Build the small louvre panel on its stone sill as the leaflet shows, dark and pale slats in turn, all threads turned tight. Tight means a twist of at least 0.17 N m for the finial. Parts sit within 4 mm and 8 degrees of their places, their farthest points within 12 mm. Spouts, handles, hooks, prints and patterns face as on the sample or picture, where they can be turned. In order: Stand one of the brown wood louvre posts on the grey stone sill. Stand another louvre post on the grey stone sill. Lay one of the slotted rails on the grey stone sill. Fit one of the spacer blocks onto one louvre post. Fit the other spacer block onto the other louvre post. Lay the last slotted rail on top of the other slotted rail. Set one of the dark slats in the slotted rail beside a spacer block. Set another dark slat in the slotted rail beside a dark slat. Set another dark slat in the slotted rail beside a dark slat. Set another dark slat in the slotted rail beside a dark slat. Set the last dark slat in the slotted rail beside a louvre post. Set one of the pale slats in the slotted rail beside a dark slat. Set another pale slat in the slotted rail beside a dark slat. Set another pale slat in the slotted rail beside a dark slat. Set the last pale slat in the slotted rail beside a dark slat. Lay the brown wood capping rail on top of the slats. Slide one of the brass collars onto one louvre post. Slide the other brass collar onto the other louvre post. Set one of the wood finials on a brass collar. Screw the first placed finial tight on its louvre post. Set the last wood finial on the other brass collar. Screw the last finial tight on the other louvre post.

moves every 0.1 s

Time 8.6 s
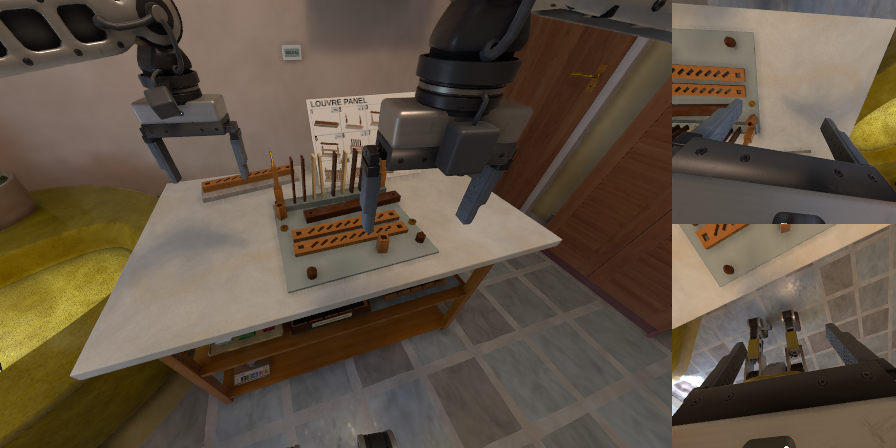C542 R523546301500600500599500512110e593504294 L441554340500600500401500488110e401509281 E493541

hold
R500498500 L500498500
R500492500e500492500 L500492500e500492500
R500484500e500484500 L500484500e500484500
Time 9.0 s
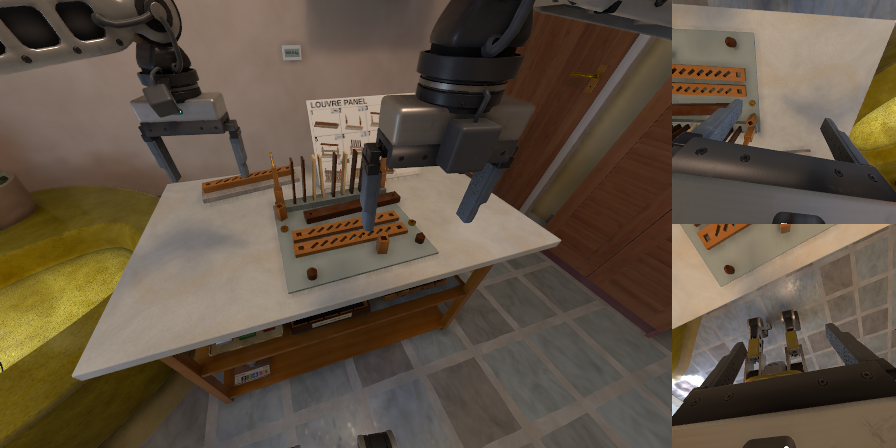C542 R523546301500600500599500512110e593505293 L441553340500600500401500488110e402510281 E493541

R500478500e500479500 L500478500e500478500
R500474500e499477500 L500474500e501477500
R500474500e499477499 L500474500e501477500
R500479500e500479500 L500479500e500480500
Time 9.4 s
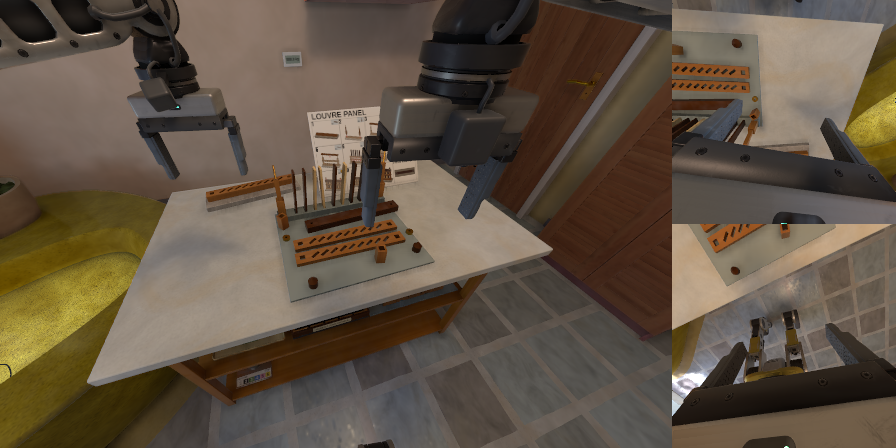C542 R523544301500600500599500512110e593504293 L441552340500600500401500488110e402509281 E493541

R500481500e500480500 L500481500e500480500
R500481500e500480500 L500481500e500480500
R500481500e500481500 L500480500e500480500
R500481500e500481500 L500481500e500480500
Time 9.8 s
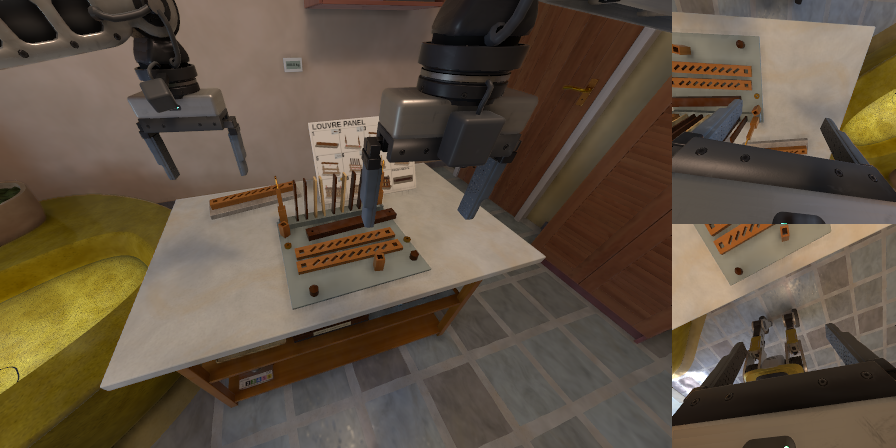C542 R523544301500600500599500512110e593504293 L441552340500600500401500488110e402509281 E493541

R500481500e500481500 L500481500e500481500
R500484500e501482500 L500484500e499483500
R500491500e501486501 L500491500e498487500
hold
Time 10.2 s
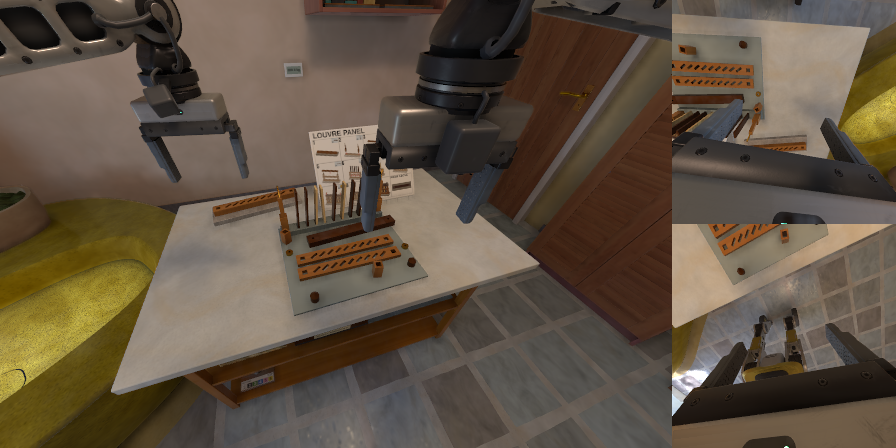C542 R523546301500600500599500513110e593504294 L441554340500600500401500488110e402509281 E493541

hold
hold
hold
hold
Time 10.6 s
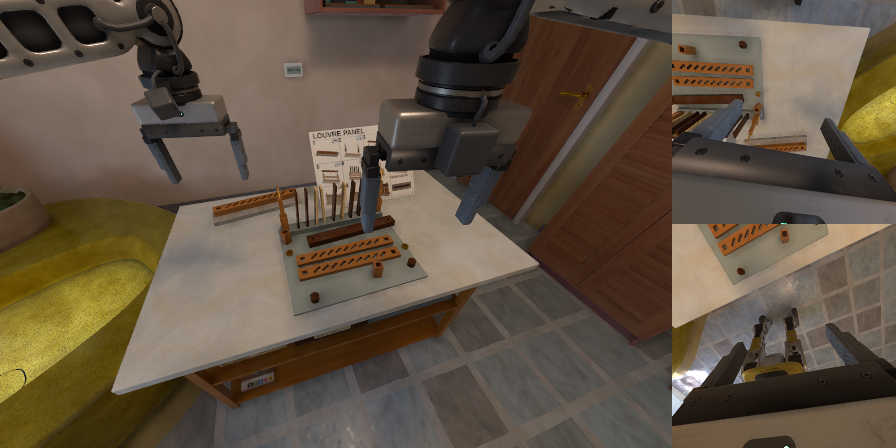C542 R523546301500600500599500512110e593504294 L441554340500600500401500488110e401509281 E493541

B500500504
B500500513
B500500527
L499500499 B500500540
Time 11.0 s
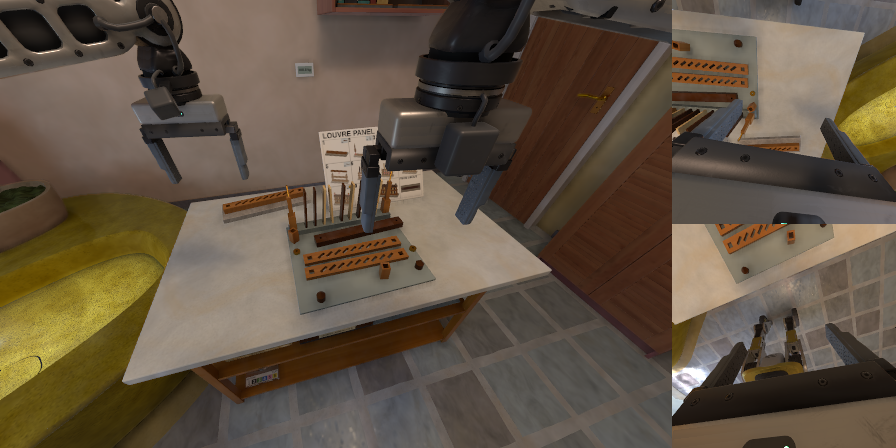C542 R523546301500600500599500512110e593504294 L441554340500600500401500488110e401509281 E493541

B500500552
R499500500 B500500562
L499500500 B500500569
B500500573
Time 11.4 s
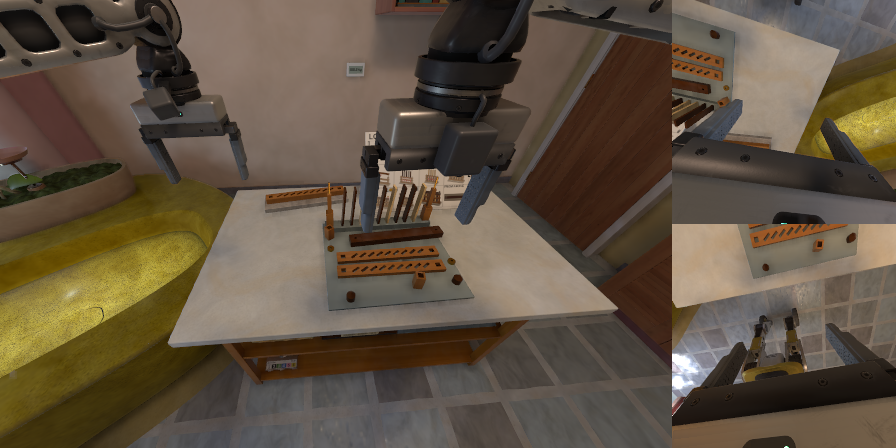C542 R523546301500600500599500512110e595504291 L441554340500600500401500488110e403509283 E493541

L499500500 B500500576
B500500576
B500500572
B500500566
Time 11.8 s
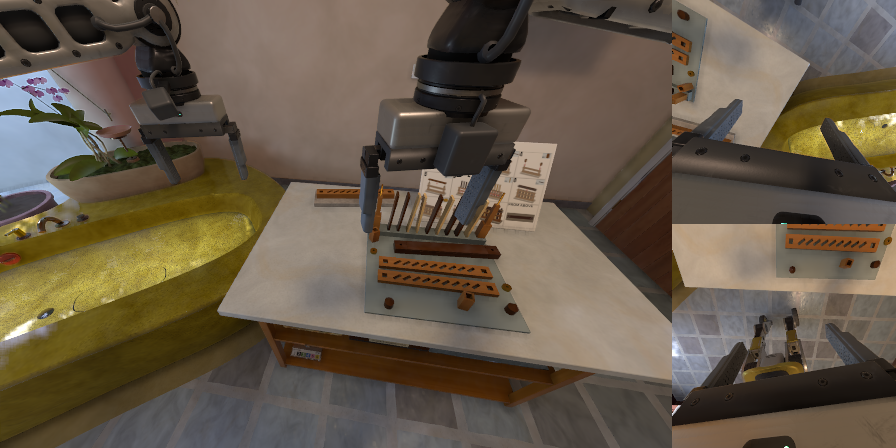C542 R523546301500600500599500512110e593504294 L441554340500600500401500488110e401509281 E493541

B500500559
B500500549
B500500537
L501499500 B500500524
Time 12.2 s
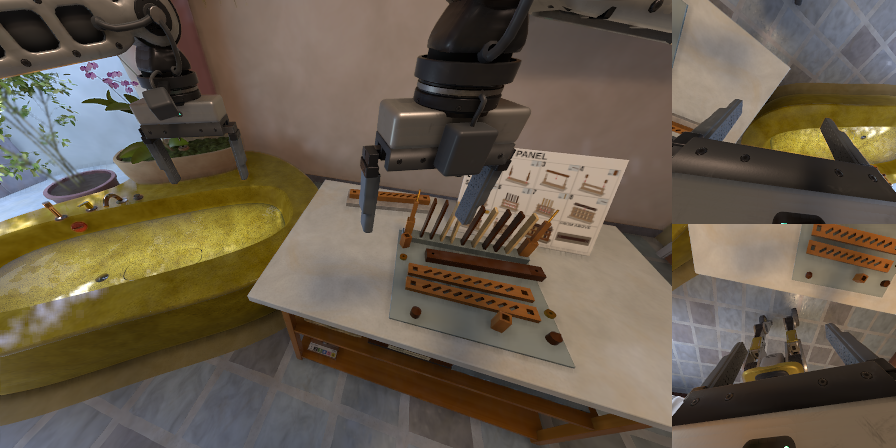C542 R523546301500600500599500512110e594504293 L441554340500600500401500488110e402509282 E493541

B501500511
R501500500 L502500501 B508500502
R501500500 B521500498
B537500498
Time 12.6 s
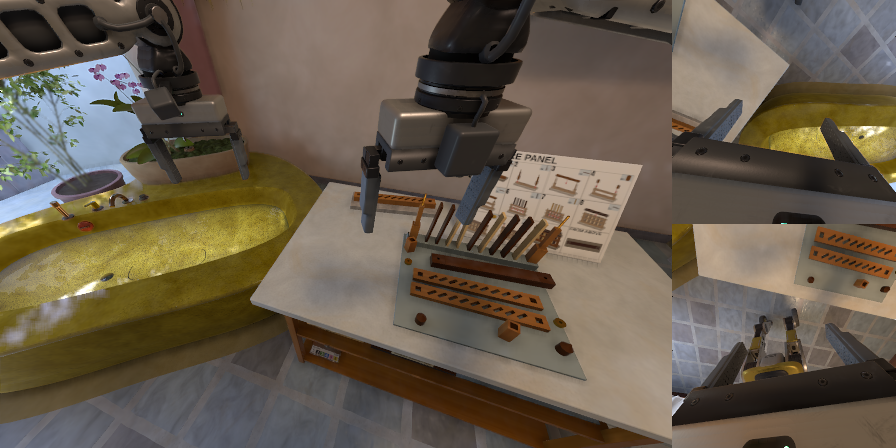C541 R523546301500600500599500512110e593504293 L441554341500600501401500488110e401509280 E493541

B549500499
B556500500
L500500500 B556500500
B550500500
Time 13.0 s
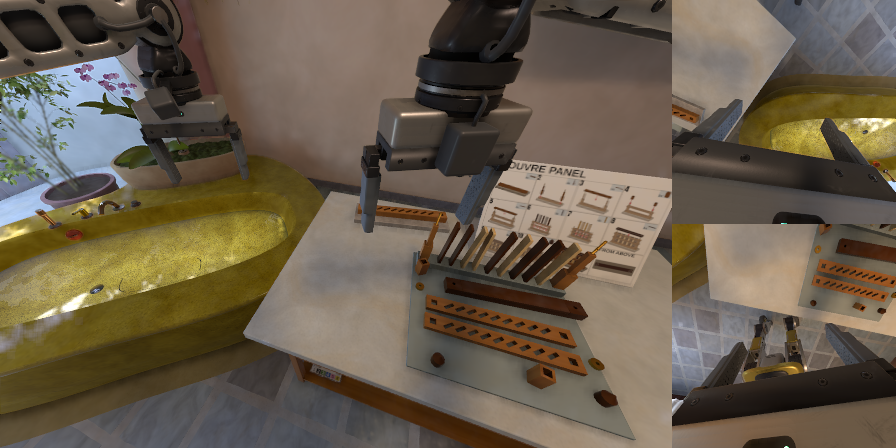C542 R523546301500600500599500512110e594504290 L441554340500600500401500488110e402509278 E493541

B539500499
B524500499
hold
B500500496
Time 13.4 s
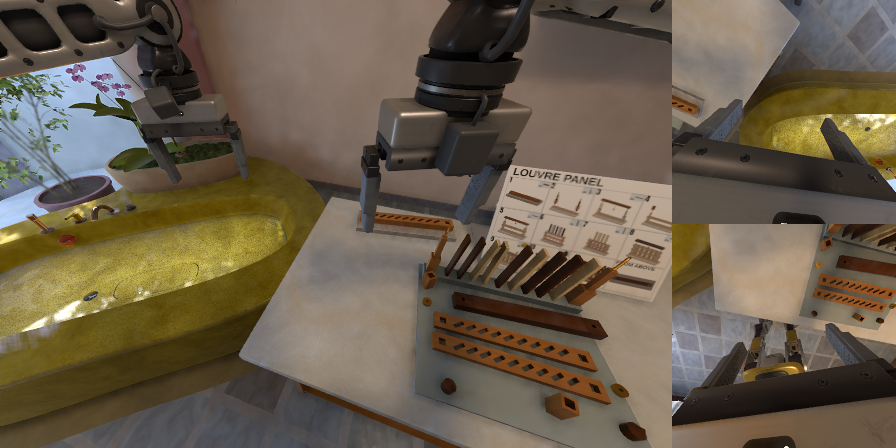C542 R523546301500600500599500512110e593504293 L441554340500600500401500488110e401509281 E493541

B498500489
B499500480
B500500473
R501500500 L501500500 B501500466
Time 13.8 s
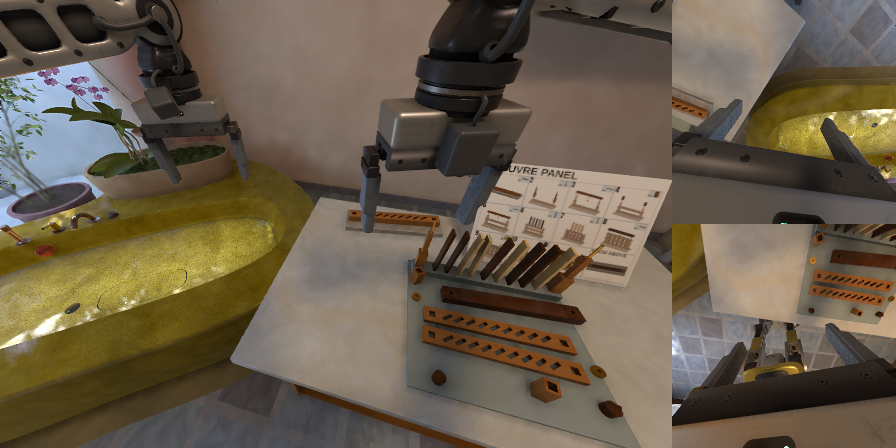C542 R523546301500600500599500512110e592504295 L441554340500600500401500488110e401509280 E493541

L501500500 B501500459
B500500452
B500500446
L501500500 B500500441
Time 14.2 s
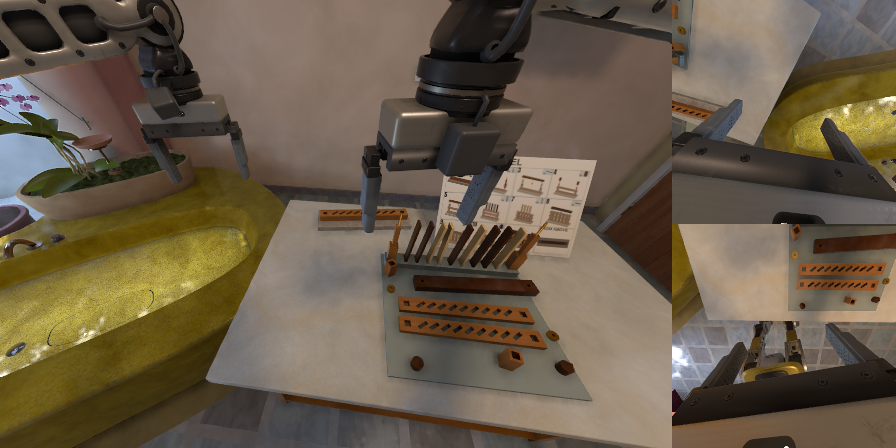C542 R523546301500600500599500512110e592504296 L442554340500600500401500488110e400509279 E493541

B500500436
R501500500 B500500431
B500500427
B500500423
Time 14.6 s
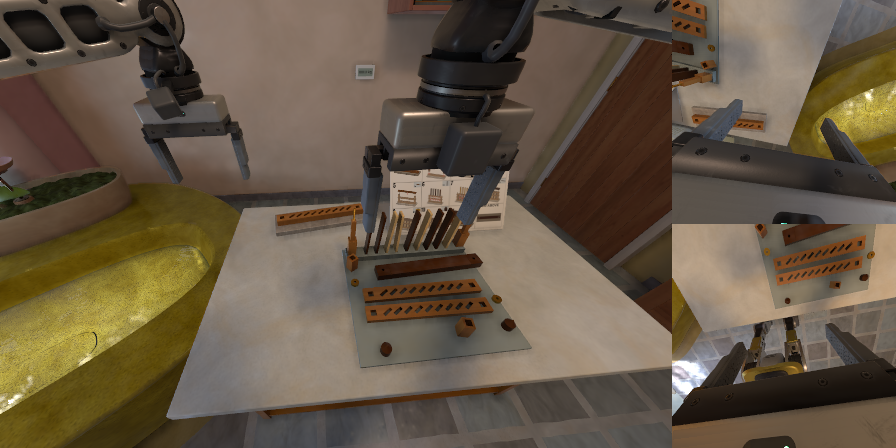C542 R523546301500600500599500512110e594504293 L442554341500600500401500488110e402509281 E493541

B500500420
B500500418
L501499500 B500500416
B500500415
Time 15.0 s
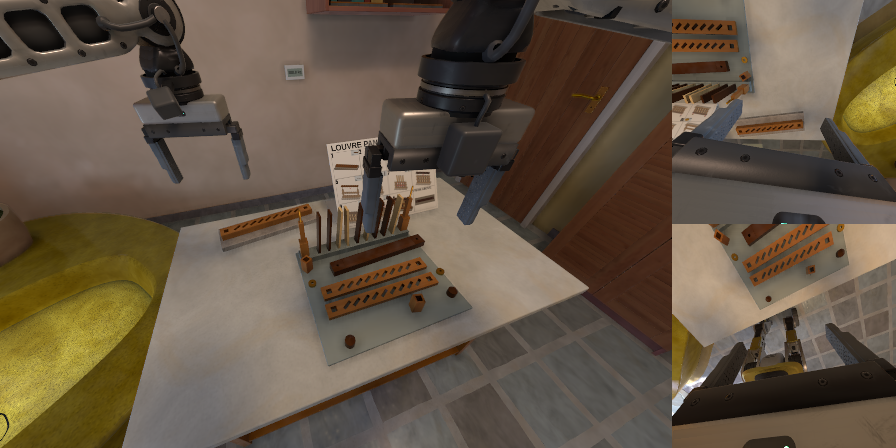C542 R523546301500600500599500512110e594504293 L442554341500600500401500488110e402509281 E493541

B500500415
B500500416
B500500417
B500500418
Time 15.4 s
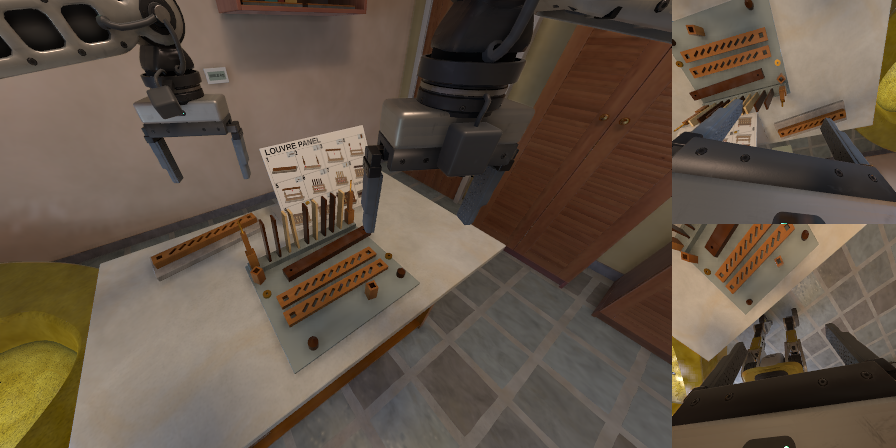C542 R523546301500600500599500512110e591504296 L442554341500600500401500488110e400509278 E493541

B500500421
B500500424
B500500427
B500500431
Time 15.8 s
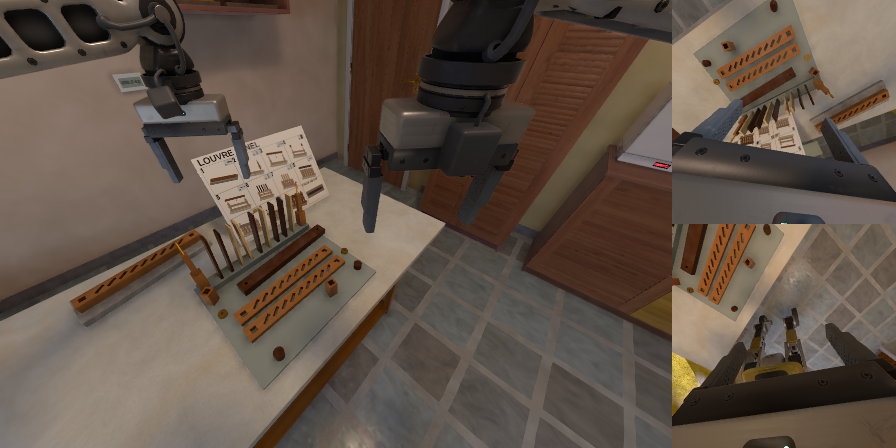C542 R523546301500600500599500512110e592504296 L442554341500600500401500488110e400509279 E493541

B500500437
L499500500 B500500442
B500500448
B500500454
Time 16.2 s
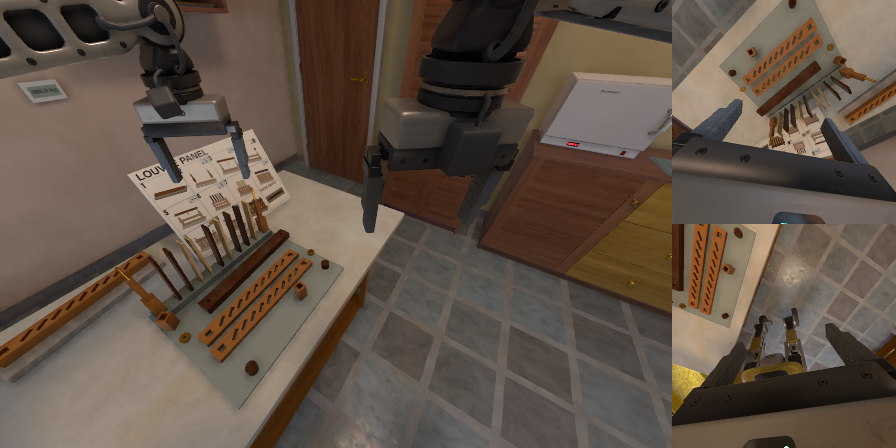C542 R523546301500600500599500512110e592504295 L442554341500600500401500488110e401509280 E493541

R499500500 B500500460
L499500499 B500500467
B500500474
B500500482
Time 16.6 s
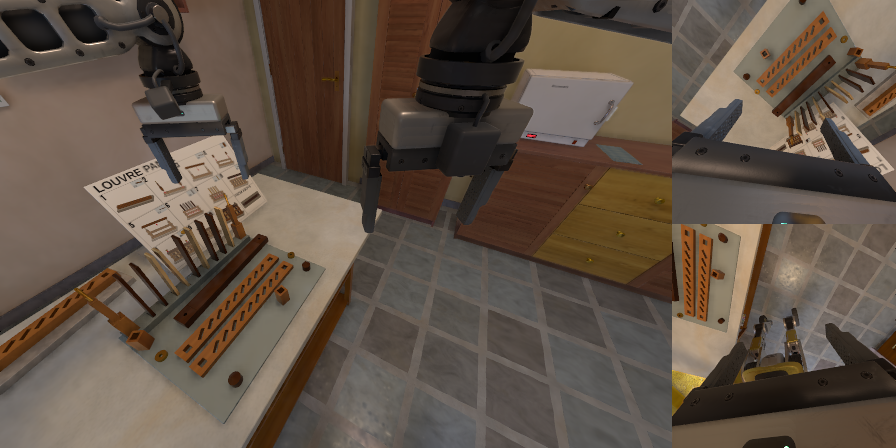C542 R523546301500600500599500512110e593504294 L442554340500600500401500488110e402509281 E493541

B500500489
L499500500
R499500500
hold
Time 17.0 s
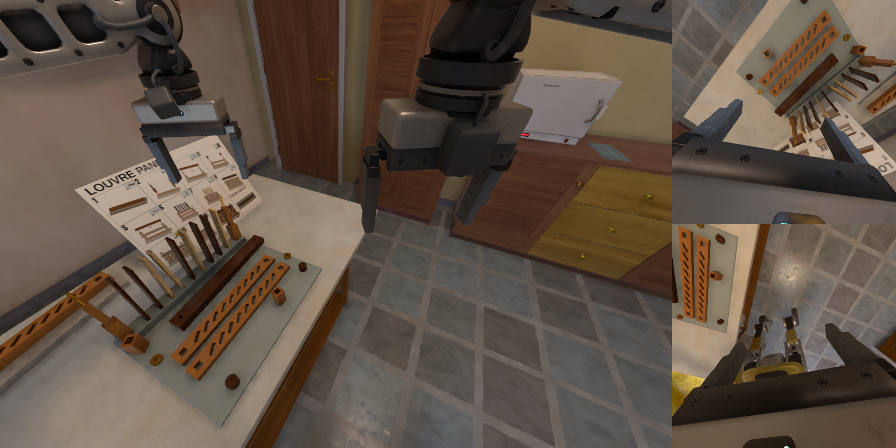C542 R523546301500600500599500512110e594504294 L441554340500600500401500488110e402509281 E493541

hold
hold
E504499
E523492
E554481
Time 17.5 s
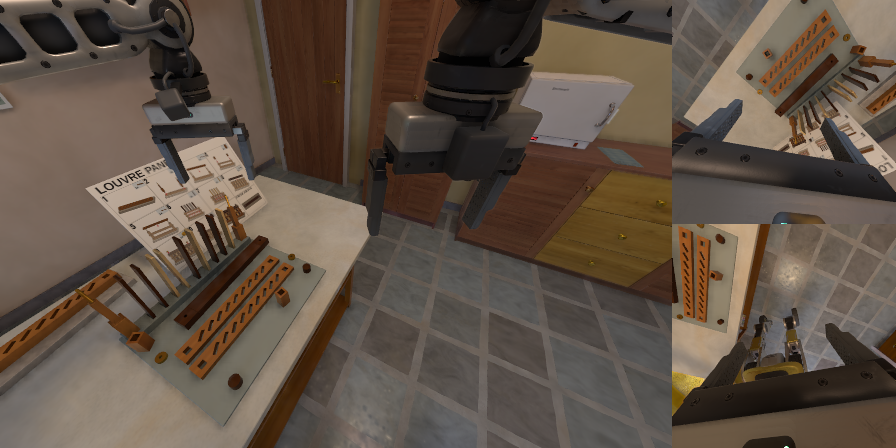C541 R524546300500600500599500510110e595504291 L444554342500600500400500490110e403509283 E494541

E589468
E615459
E627455
E621457
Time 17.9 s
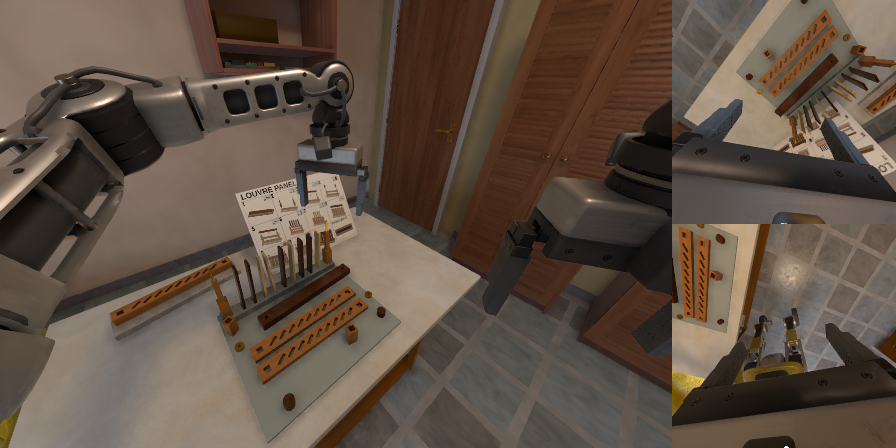C531 R555550278500600500592500462110e613508237 L504558353500600500408500539110e440513321 E523531

E598465
E562477
hold
hold
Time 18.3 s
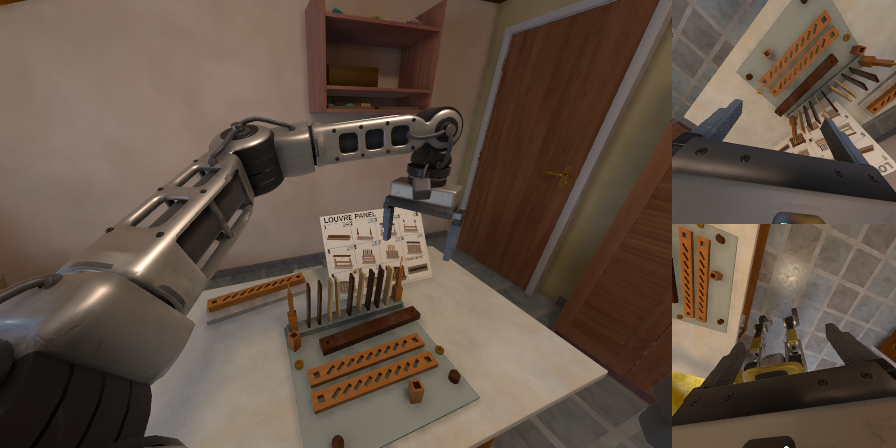C525 R567553260500600500578500438110e611510205 L538560346500600500422500562110e468515333 E539525

hold
hold
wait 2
R505499497 L494502502500498500500
R510497492 L486504504501495500460
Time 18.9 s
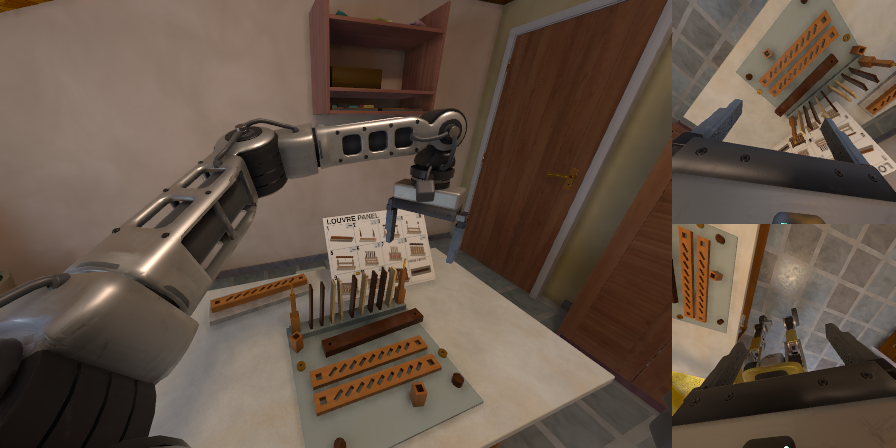C525 R567553260500600500578500437110e612511203 L539560346500600500422500563110e468516333 E539525

R519494486 L475507508502490500460
R527491480 L465510510503486499460
R531490478 L457513512503483499460
R529491479 L453514514503481499466
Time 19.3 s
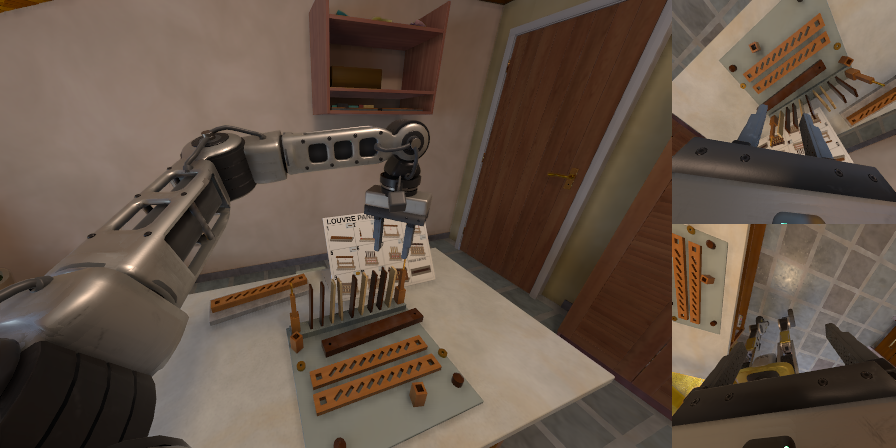C525 R577550253500600500578500437110e614515192 L527564349501600503413499549046e453518335 E539525

R523494484 L452514515503481500500
R515496490e499502485 L452514515504481500500
R507498495 L452514514504481500500e458508491
L452515514503481500500
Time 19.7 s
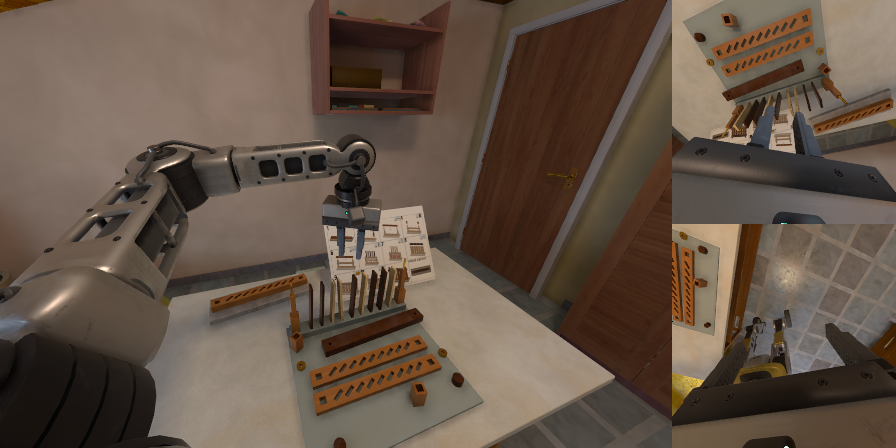C525 R585547247500600500578501437110e614516185 L504571356500600509402498519027e434523333 E539525

L452515514503481500500
L452517514503481500500
L452520514504481499500
L453524514504482499500
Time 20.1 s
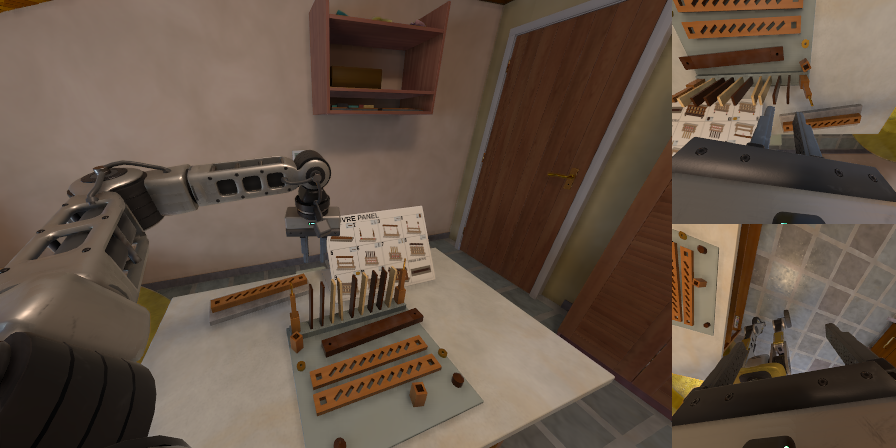C525 R585547247500600500578500437110e614516185 L483578362497599514400499490027e418530327 E539525

L459528512503484500500
L468531509502487500500
L482526505501492500500
L492518502
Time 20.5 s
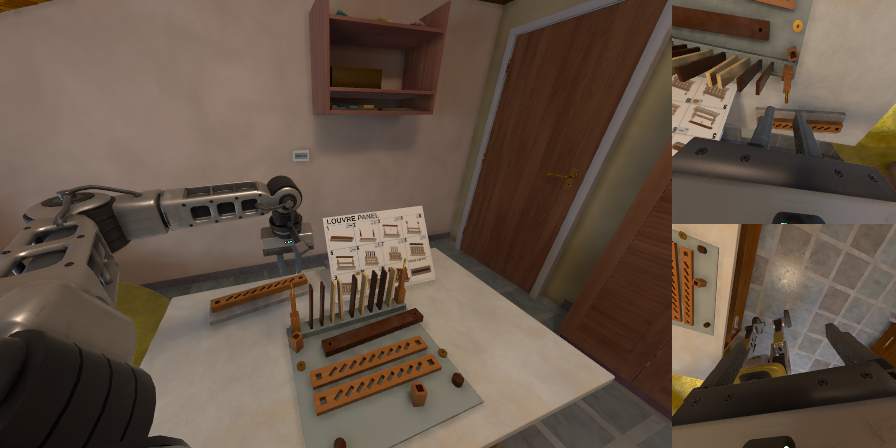C525 R585547247500600500578500437110e614516185 L469590366495599516404500471027e409536321 E539525

L498509501
hold
hold
hold
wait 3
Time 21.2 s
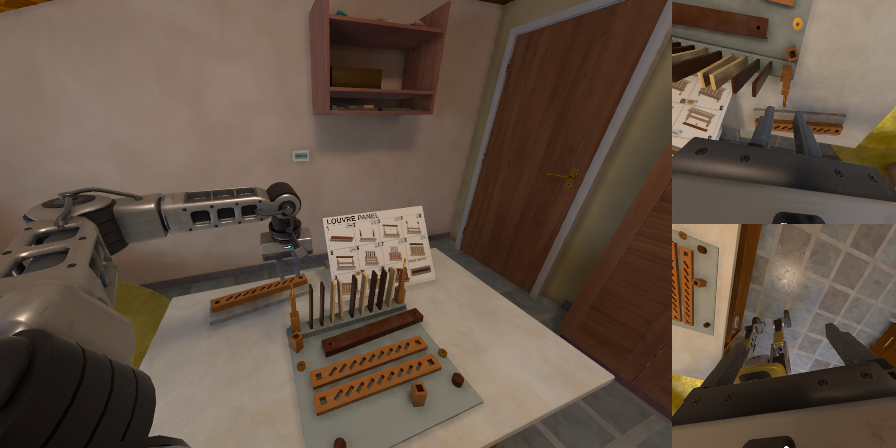C525 R585547247500600500578500437110e614516185 L469593366495599516404500471027e409536321 E539525

L500506500
L501513500
L501522500
L500528500
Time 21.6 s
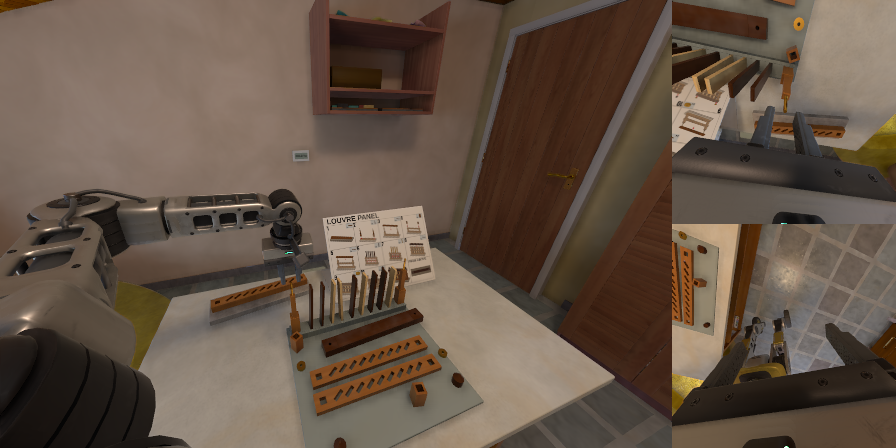C525 R585547247500600500578500437110e614516185 L469598366495598516404500471027e410537321 E539525

L500531500
L500531500
L500527500
L500521500
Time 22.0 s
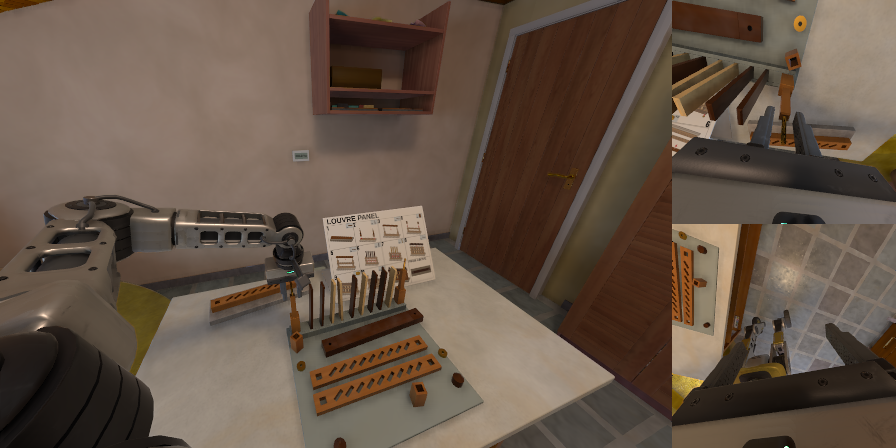C525 R585547247500600500578500437110e614516185 L469611366495599516404500471027e411539323 E539525

L500514500
L500509500e502499501
L500505500e502498500
Le501499500
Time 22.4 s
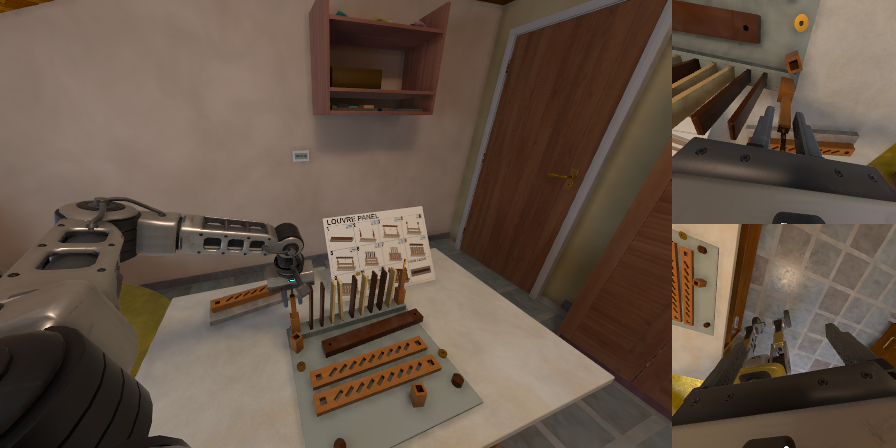C525 R585548247500600500578500437110e614517185 L469616366495599516404500471027e412539323 E539525

hold
L501499500500500500473
hold
hold
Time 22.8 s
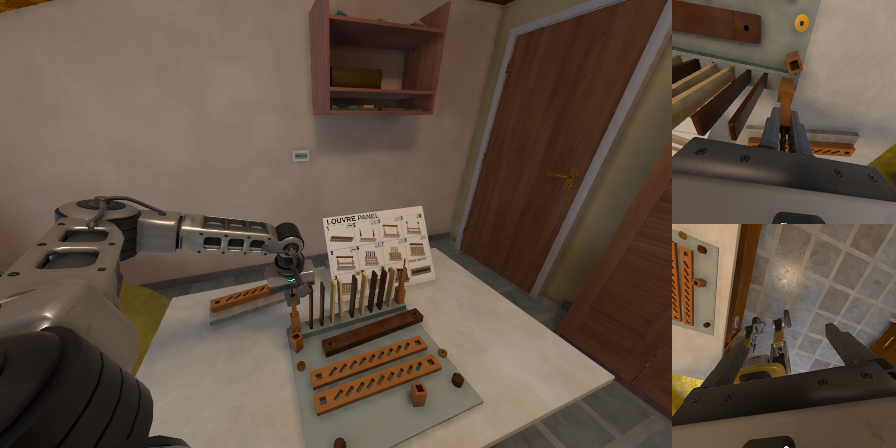C525 R585547247500600500578500437110e614516185 L469615367495598516404500471012e412539323 E539525

hold
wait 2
L500494500
L500487500
L500477500
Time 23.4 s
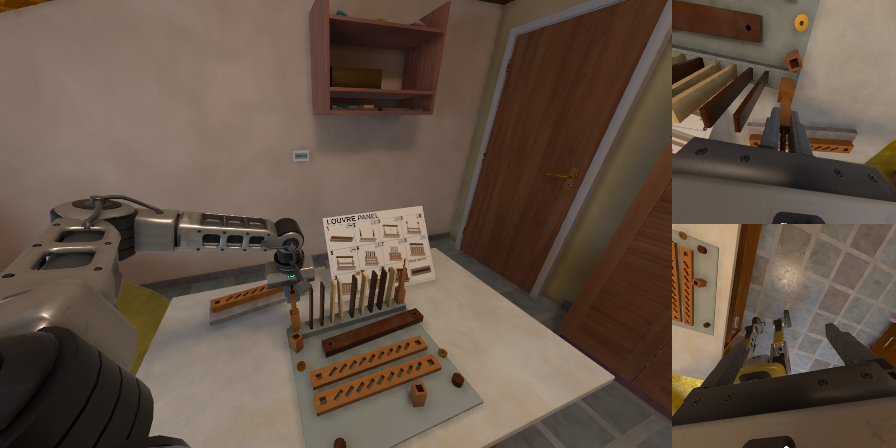C525 R585547247500600500578500437110e614516185 L469612367495598517404500471012e412539323 E539525

L498470500
L491470503
L480476506500499500500
L467484511500497500500
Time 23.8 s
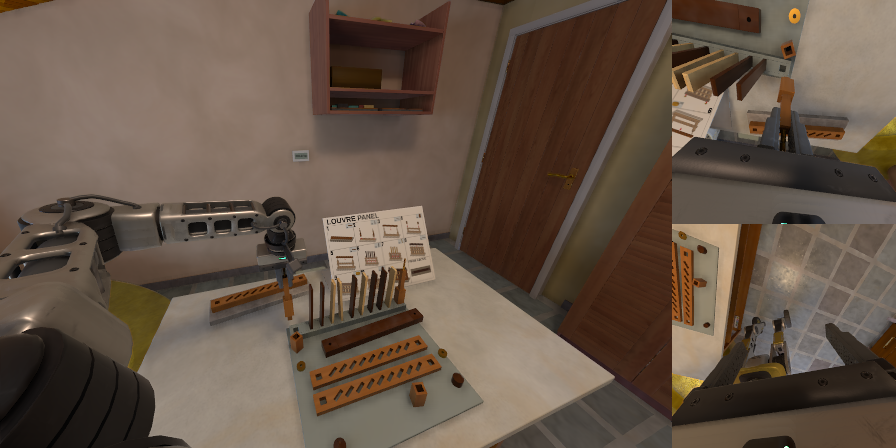C525 R585547247500600500578500437110e614516185 L465601368495598517404500471012e407538320 E539525

L456490515500497500500
L450496517500497500500
L449499518500496501500
L449500518500496501500
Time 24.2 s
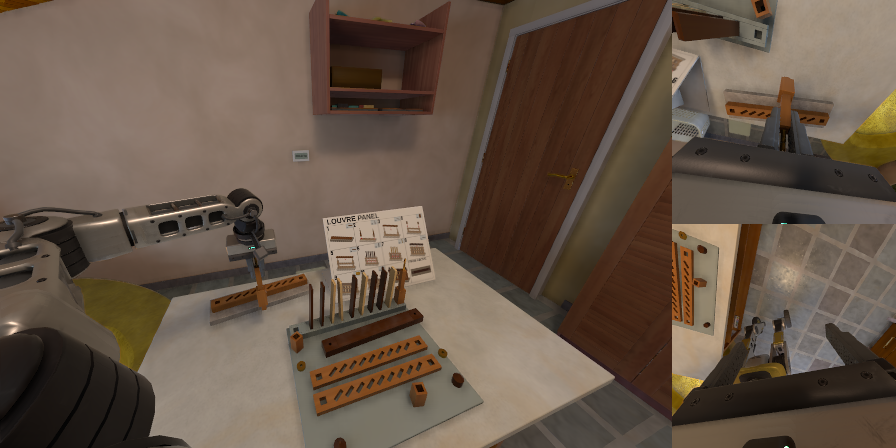C525 R585547247500600500578500437110e614516185 L442598376494599516406500465012e400541312 E539525

L450500518500496500500
L450500517501496500500e493506490
L450500517501496501500e496506493
L450500517500497501500e498503497
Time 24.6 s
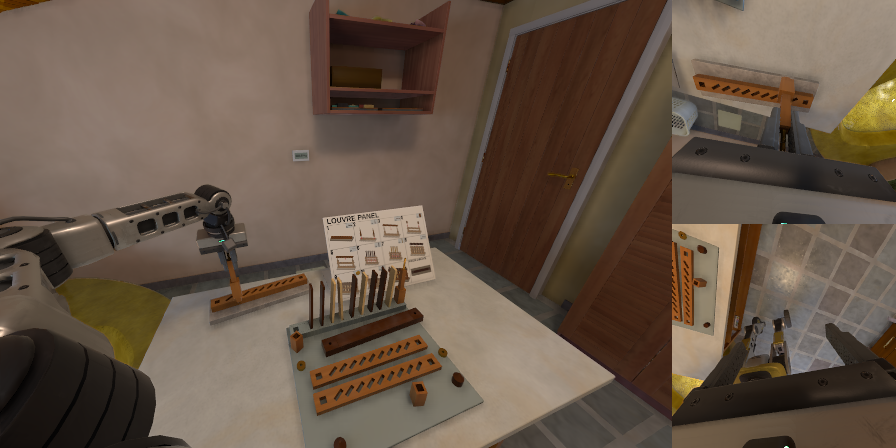C525 R585547247500600500578500437110e614516185 L420598383493598516408500460012e397543308 E539525

L450502517500497500500e500500499
L454506516500497500500e503500503
L461508514501497501500
L476510510501498501500
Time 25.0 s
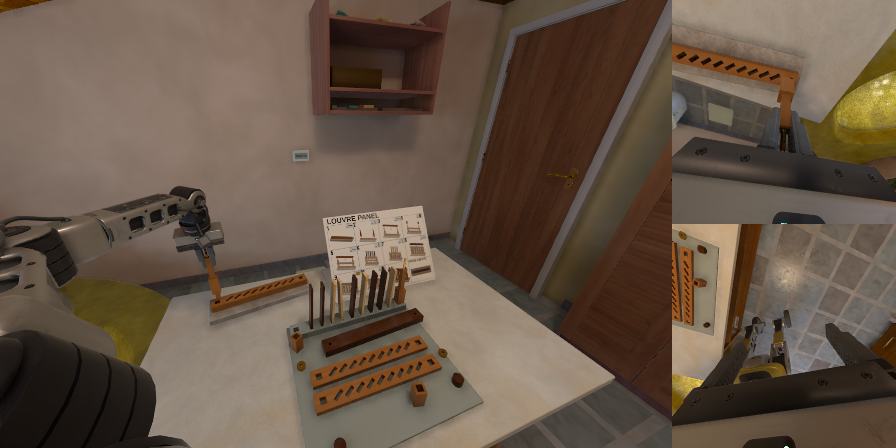C525 R585547247500600500578500437110e614516185 L402601389492598516410500456012e398543309 E539525

L488511505
L496507502
L499502500
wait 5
L500501500
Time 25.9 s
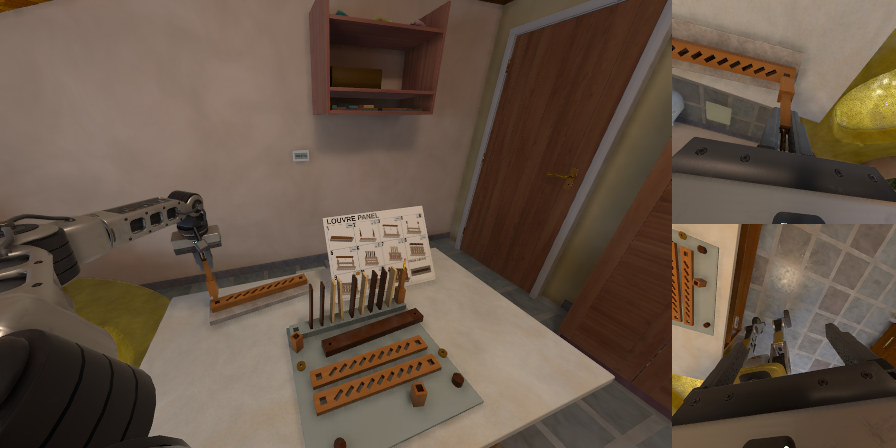C525 R585547247500600500578500437110e614516185 L400603390492598516410500456012e398542309 E539525

L501504500
L501505500500499500500
L501506499
L500506499
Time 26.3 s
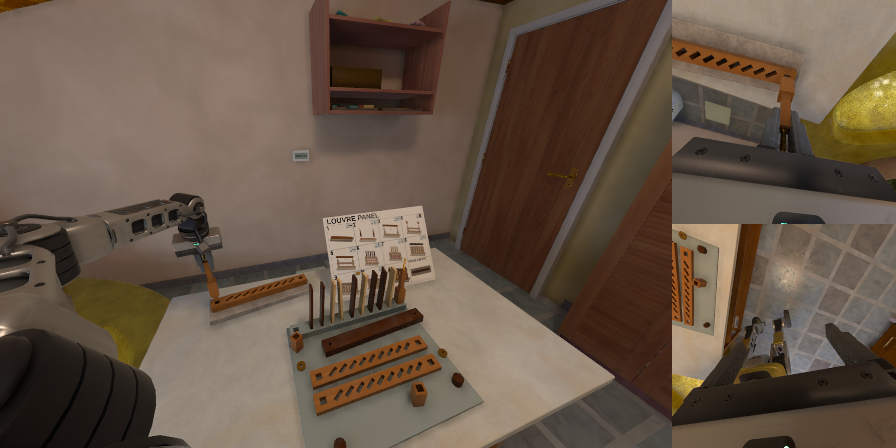C525 R585547247500600500578500437110e614516185 L401605390492598516411500455012e398542310 E539525

L500506500
L500505501
L500505500
L500506500
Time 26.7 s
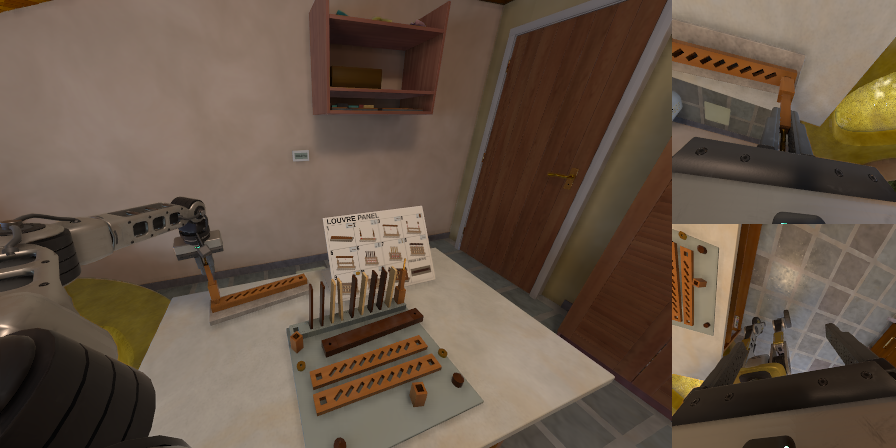C525 R585547247500600500578500437110e614516185 L401607390492598516411500455012e398542310 E539525

L500506500
L500507500
L500508500
L500509500
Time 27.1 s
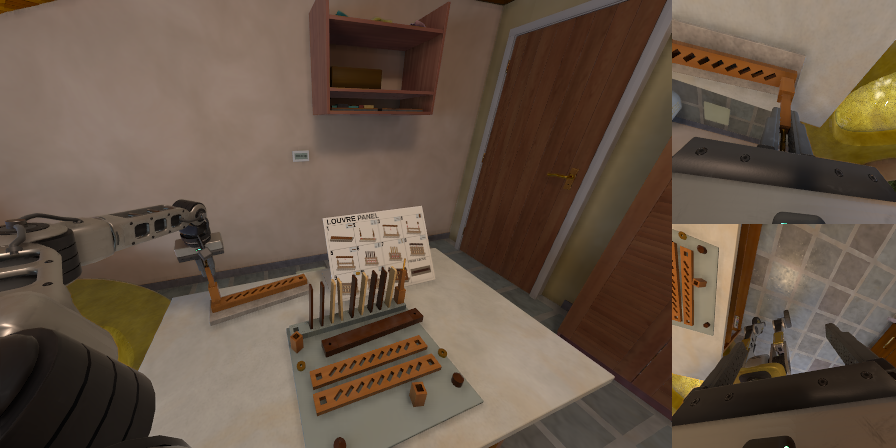C525 R585547247500600500578500437110e614516185 L401609390492598516411500455012e399542311 E539525

L500510500
L500511500
L500511500
L500510500
